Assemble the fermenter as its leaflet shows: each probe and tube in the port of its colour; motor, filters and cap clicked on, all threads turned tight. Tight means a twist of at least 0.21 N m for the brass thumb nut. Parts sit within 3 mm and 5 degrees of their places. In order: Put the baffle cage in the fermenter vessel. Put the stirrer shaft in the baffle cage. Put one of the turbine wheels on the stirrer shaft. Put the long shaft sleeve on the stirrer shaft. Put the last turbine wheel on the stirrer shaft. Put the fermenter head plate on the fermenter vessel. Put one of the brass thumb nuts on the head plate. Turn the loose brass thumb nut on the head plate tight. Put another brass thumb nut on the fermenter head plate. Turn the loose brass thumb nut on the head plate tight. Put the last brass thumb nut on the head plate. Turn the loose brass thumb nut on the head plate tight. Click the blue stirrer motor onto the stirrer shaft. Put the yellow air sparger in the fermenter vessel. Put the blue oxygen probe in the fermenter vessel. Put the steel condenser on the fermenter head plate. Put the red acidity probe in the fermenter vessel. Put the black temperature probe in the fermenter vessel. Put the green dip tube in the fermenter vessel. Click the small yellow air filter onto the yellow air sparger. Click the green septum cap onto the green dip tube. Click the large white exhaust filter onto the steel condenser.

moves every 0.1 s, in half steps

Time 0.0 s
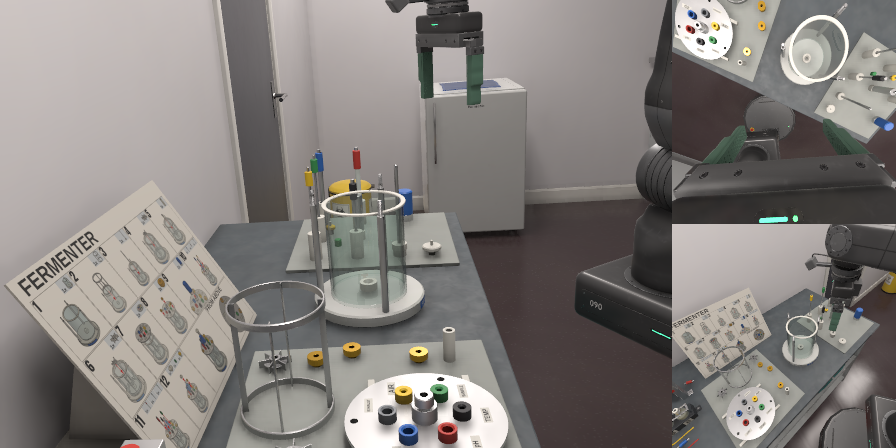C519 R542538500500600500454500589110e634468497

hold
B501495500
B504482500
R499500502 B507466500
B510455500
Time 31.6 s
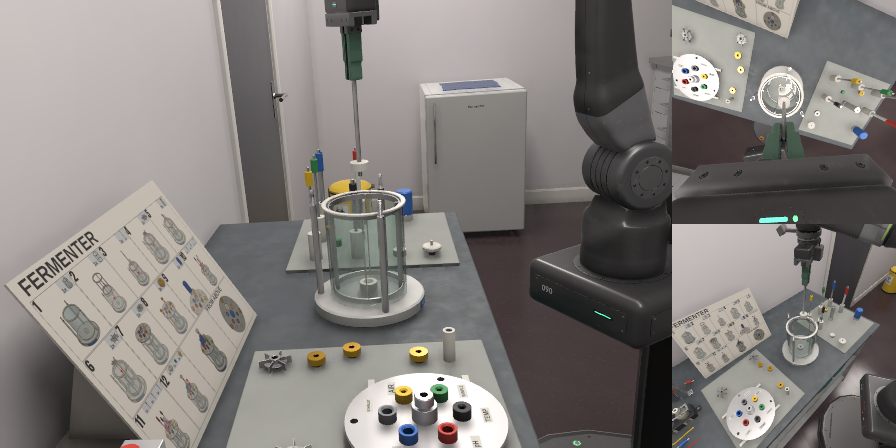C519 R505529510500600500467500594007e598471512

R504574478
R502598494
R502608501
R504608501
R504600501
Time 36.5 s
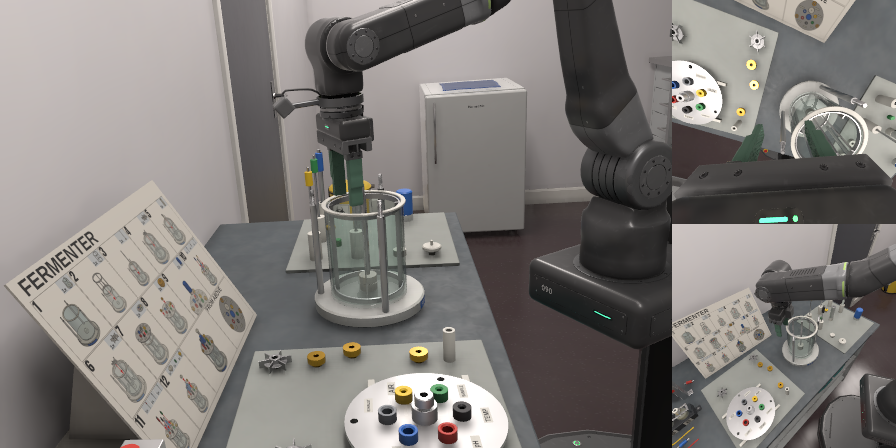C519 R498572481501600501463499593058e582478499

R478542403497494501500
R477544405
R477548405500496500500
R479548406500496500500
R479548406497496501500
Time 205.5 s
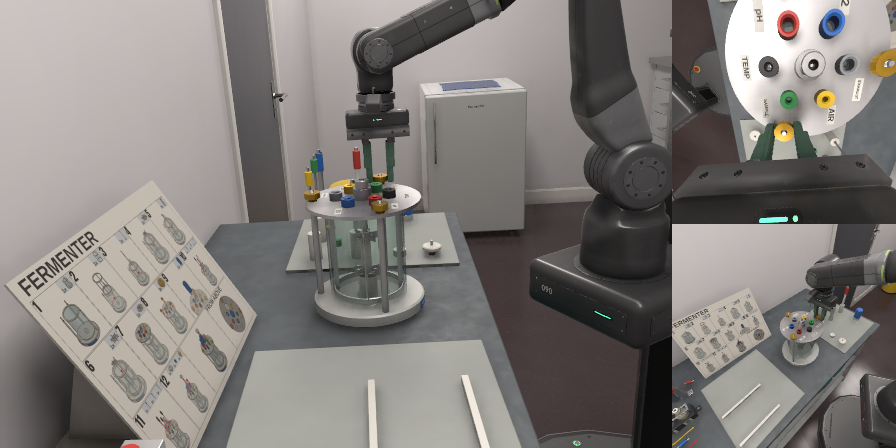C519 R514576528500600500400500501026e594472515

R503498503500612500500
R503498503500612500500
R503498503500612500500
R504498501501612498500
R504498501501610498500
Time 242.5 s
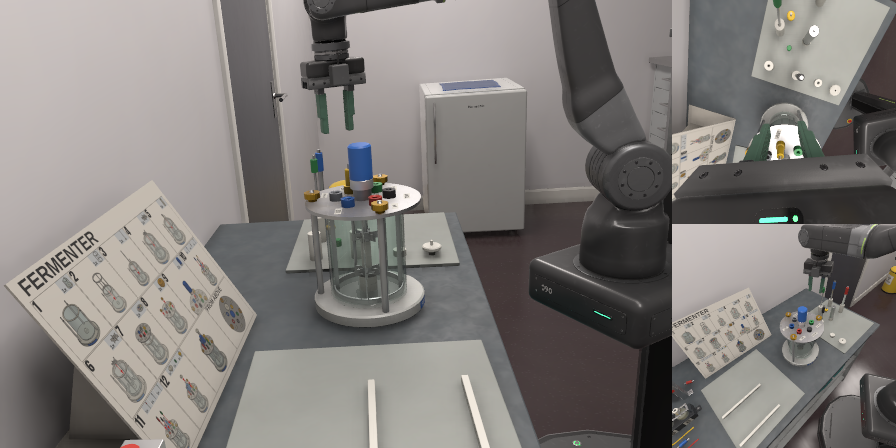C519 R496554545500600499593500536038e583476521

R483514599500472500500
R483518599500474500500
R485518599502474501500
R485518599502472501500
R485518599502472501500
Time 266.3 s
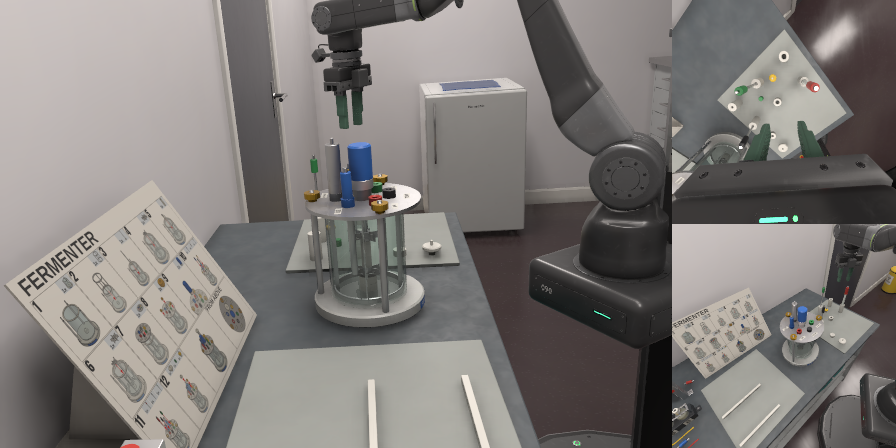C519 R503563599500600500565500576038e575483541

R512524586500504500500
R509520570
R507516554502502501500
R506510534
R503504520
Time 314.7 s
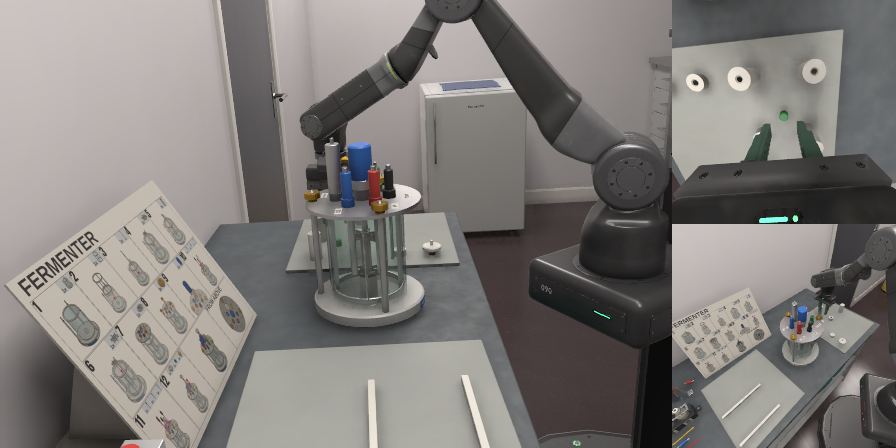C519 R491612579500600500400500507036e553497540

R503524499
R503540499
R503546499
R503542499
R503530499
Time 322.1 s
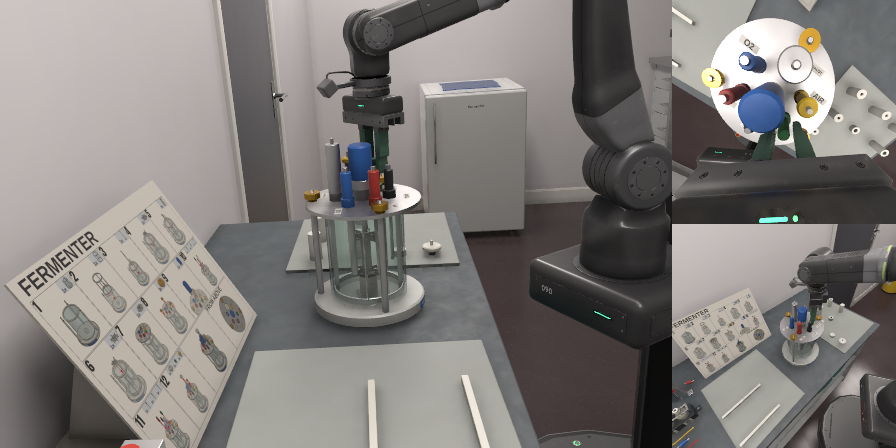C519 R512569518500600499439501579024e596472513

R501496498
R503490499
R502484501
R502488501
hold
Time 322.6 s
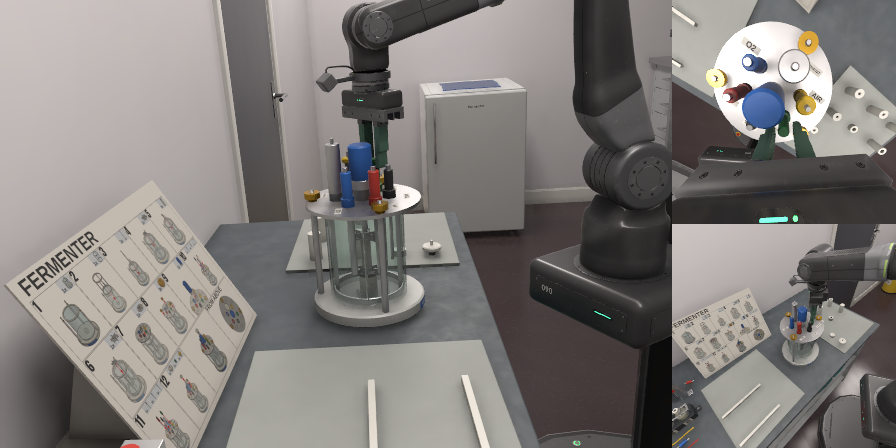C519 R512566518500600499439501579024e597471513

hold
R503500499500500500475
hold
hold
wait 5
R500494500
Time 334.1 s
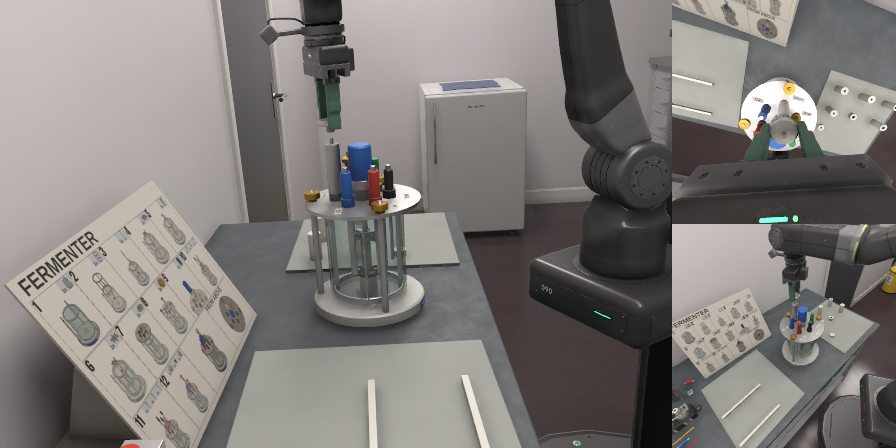C519 R494546509500600500469500595038e586475510

R502512501
R504516501
R504516500
R503514499
R503514499
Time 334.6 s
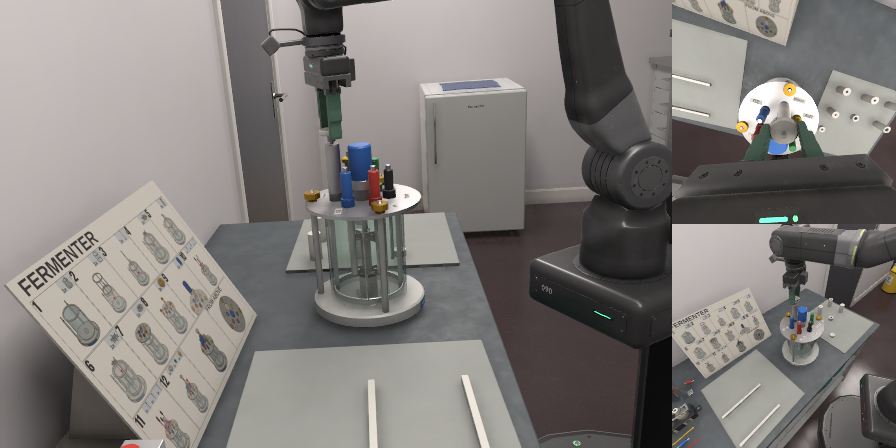C519 R494550509500600500469500595038e585475509

R502508501
R502502501
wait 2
R502508501
R502516501
R502524501
R502532501
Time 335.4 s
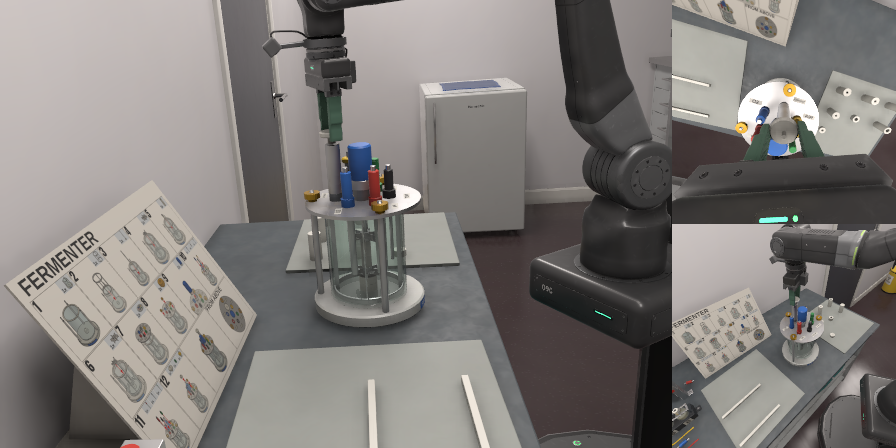C519 R494551509499600500469500595038e585475509

R502538501
R500542500
R500544500
hold
hold
R500532500
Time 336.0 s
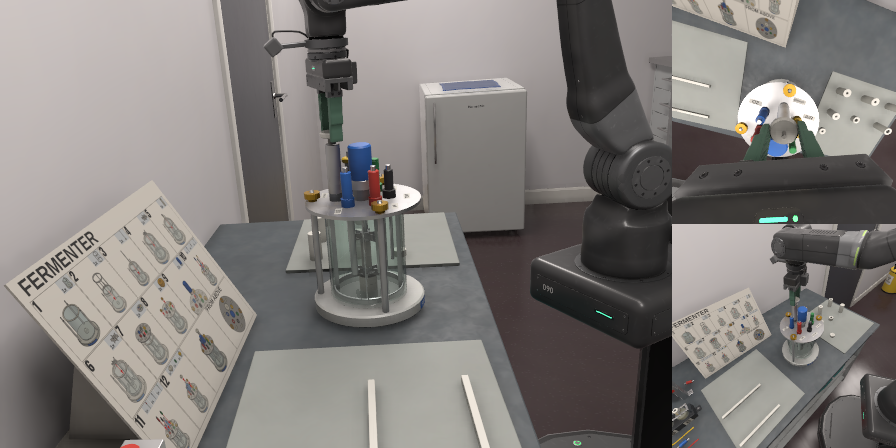C519 R494551509498600500469500595038e585475510

R500520500
R500508500
R502498501
R502490501
R502484501
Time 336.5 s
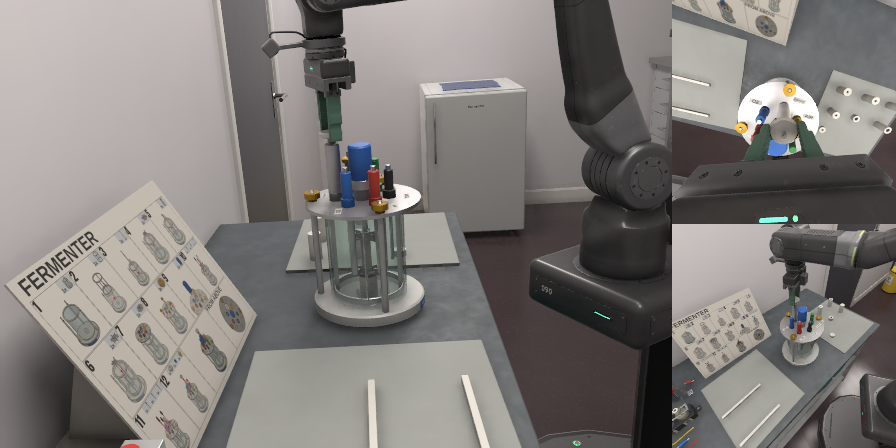C519 R494551509500600500469500595038e585475509

R503486499
hold
hold
hold
R504502501
R504506501
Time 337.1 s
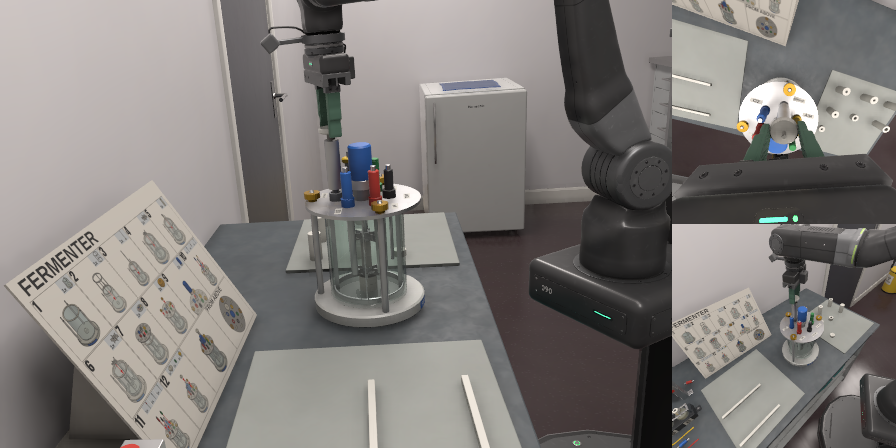C519 R494550509500600500469500595038e585475509

R502508501
R503508499
hold
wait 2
R502500501500500500514
hold
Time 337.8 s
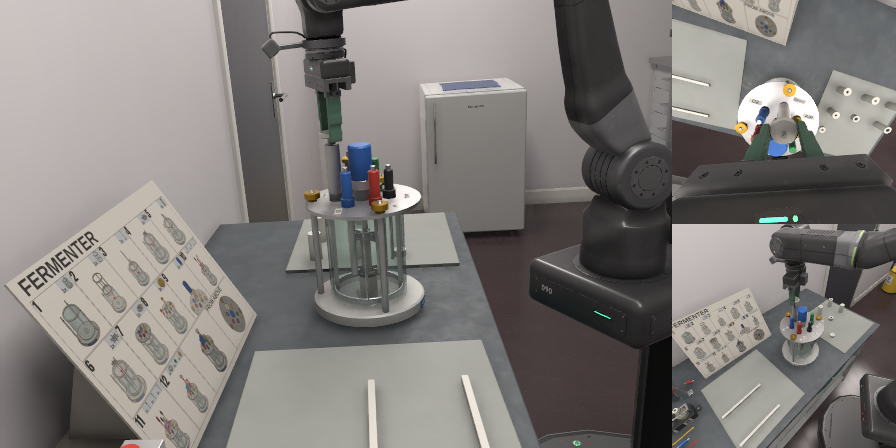C519 R494551509500600500469500595038e585475509

hold
hold
hold
hold
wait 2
R503482499
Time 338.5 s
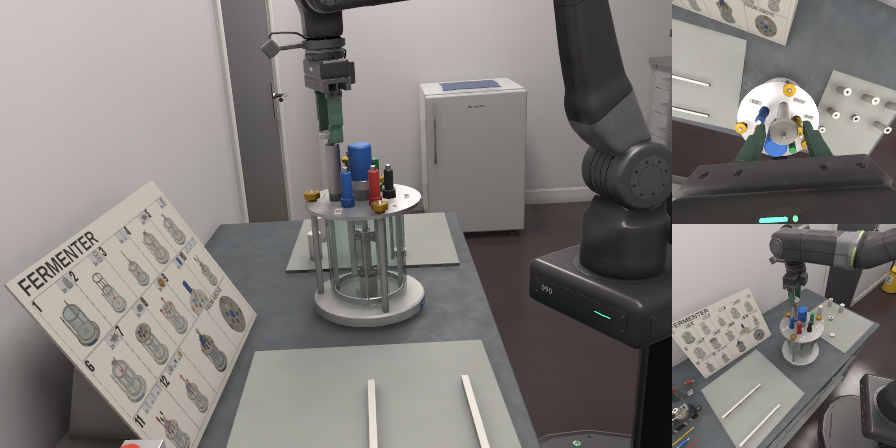C519 R494551509500600500469500595052e585475509

R503464499
R504440500
R511424500500502500528
R530428499500510500500
R555444498500518500500
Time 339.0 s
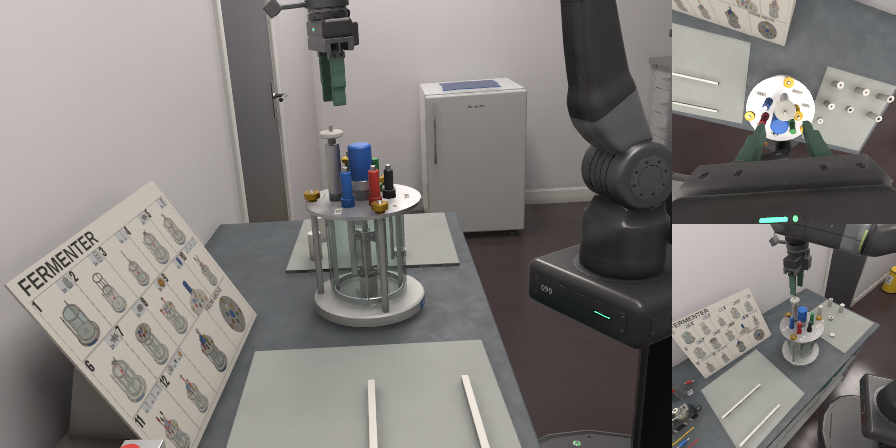C519 R498535509500600500474500597061e589474510

R579462494500524500500
R593474493500528500500
R590482494500530500500
R581488495500528500500
R566494496498522499500
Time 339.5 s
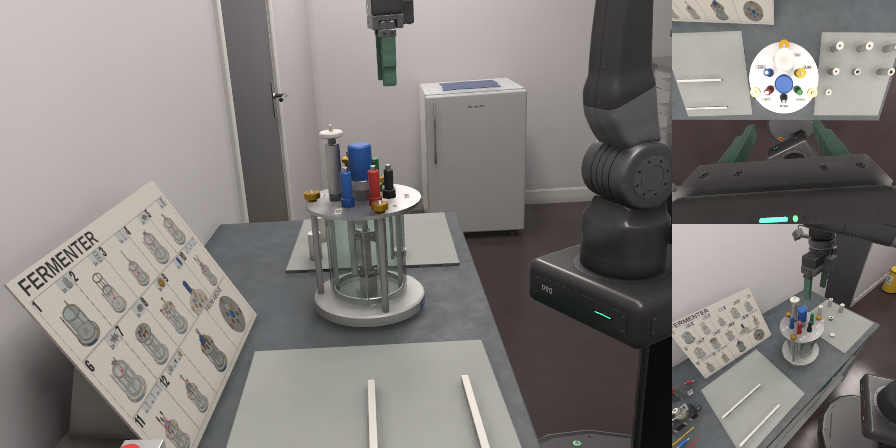C519 R520529507499600500499500600080e611469513

R550494498498516499500
R533496498500510500500
R520498497501506498500
R509500499
hold
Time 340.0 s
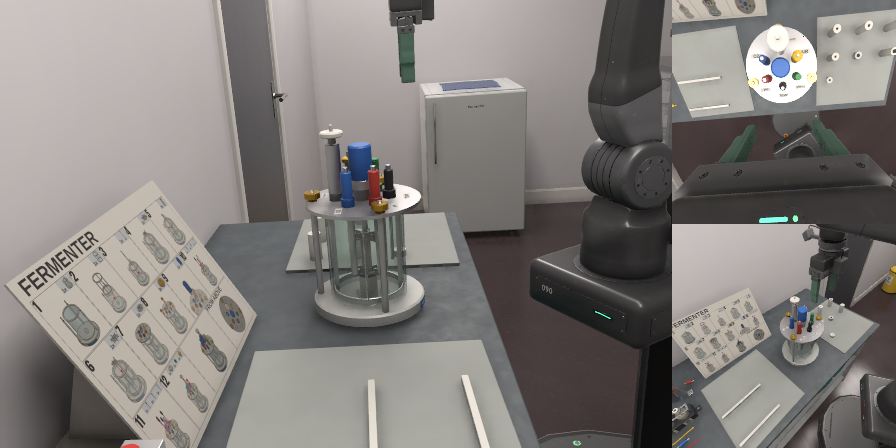C519 R526529507500600500506500600080e618468515

hold
hold
hold
hold
hold
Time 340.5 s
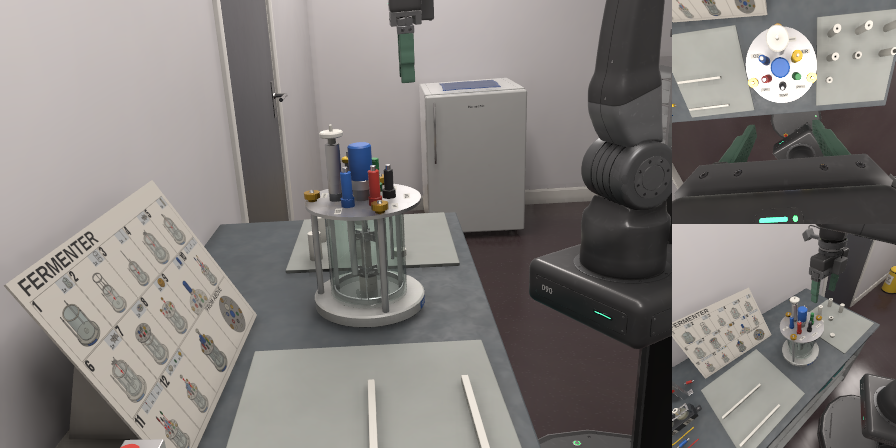C519 R526529507500600500506500600080e618468515

hold
hold
hold
hold
hold
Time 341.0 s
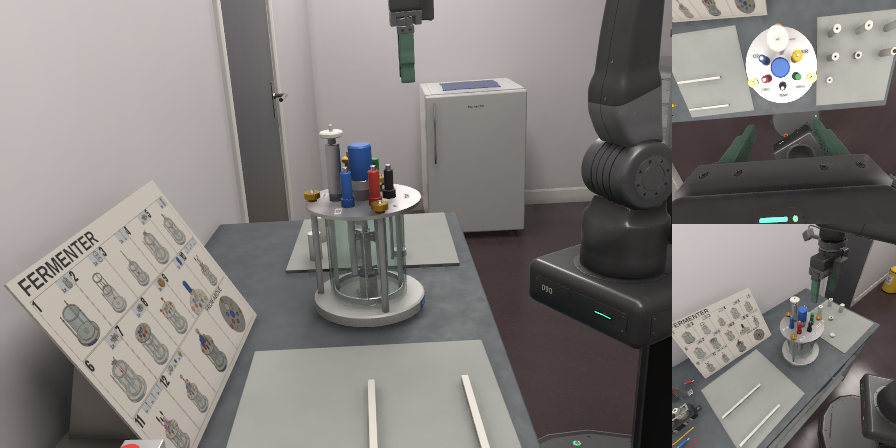C519 R526529507500600500506500600080e618468515

done
